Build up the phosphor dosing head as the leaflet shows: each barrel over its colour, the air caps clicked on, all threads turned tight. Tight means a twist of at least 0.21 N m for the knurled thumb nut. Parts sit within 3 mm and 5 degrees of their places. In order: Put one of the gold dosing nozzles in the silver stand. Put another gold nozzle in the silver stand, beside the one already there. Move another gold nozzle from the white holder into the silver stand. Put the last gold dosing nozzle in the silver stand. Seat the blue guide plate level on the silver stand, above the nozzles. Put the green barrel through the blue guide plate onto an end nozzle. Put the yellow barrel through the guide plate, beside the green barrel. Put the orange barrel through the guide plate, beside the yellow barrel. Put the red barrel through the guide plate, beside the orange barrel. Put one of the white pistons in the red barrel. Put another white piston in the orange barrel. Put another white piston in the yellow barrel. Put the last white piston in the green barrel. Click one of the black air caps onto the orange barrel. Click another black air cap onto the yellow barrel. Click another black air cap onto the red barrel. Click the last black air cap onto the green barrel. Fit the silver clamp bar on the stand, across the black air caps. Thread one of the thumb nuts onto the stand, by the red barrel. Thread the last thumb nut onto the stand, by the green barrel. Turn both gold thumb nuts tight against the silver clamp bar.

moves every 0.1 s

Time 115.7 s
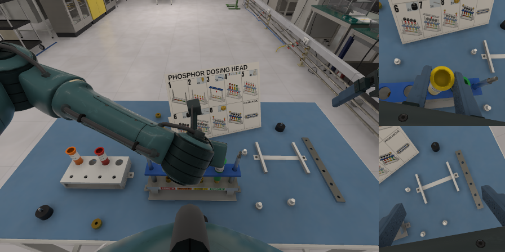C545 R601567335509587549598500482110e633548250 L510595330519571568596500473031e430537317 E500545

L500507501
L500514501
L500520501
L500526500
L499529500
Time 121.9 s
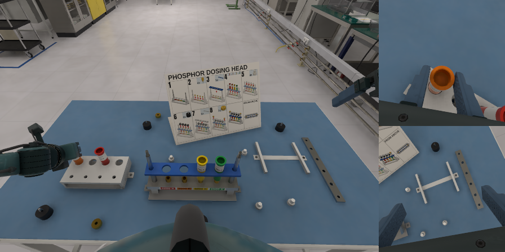C545 R601567335509587549598500482110e633548250 L396629352477571567595500532031e370546268 E500545

hold
hold
hold
L500496500
L500490500
L500482500
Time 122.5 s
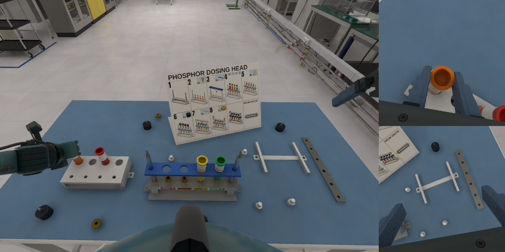C545 R601567335509587549598500482110e633548250 L396627352477571567595500532031e369546267 E500545

L501476499
L504472498499501500500
L511472495498502500500
L522475490496504499500
L532479485493506499500
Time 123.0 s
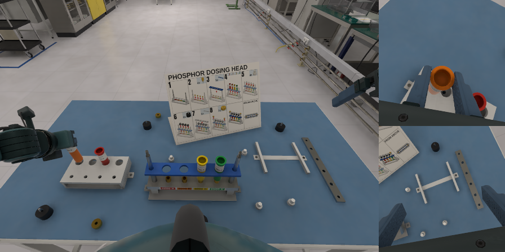C545 R601567335509587549598500482110e633548250 L403613349481574564596501528031e367542262 E500545

L541483480491508498500
L548486476490508498500
L551486475489509498500
L551486475489509498500e508488522
L551486476489509498500
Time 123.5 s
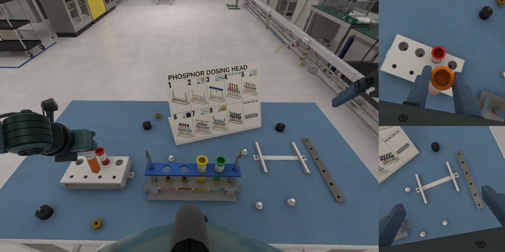C545 R601567335509587549598500482110e633549250 L428605336492585551599501513031e370539268 E500545

L551486477490509498500
L552485479492509498500
L552483482495509499500
L552481485497509500500e529483539
L552481488499509500500e531481538
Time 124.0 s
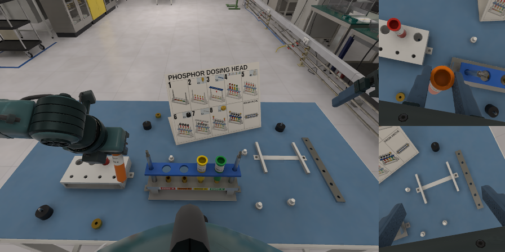C545 R601567335509587549598500482110e633548250 L455596326501590543600501496031e381531287 E500545

L552484492502509499500e535484536
L552488496505509499500
L553494502510509498500
L553501508515509497500
L550505512517508496500
